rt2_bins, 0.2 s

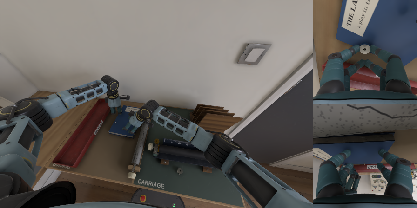R 437 219 45, 6 59 -81, -99 10 0, 60, tips 19 -38 131, 19 38 131, -19 38 131, -19 -38 131. L 521 333 38, -3 8 -100, -93 -38 0, 18, tips 18 17 130, 19 -17 131, -19 -6 127, -19 6 127. Base. Camera 129 14 585, 67 11 -74, 16 -99 0

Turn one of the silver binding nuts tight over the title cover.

0 128 128 128 128 128 128 101 128 128 128 128 128 128 128 128 128 128 128 128 135 128 128 128 128 40 248 128 128 128 128 128 128 128 128 128 128 128 128 128 128 128
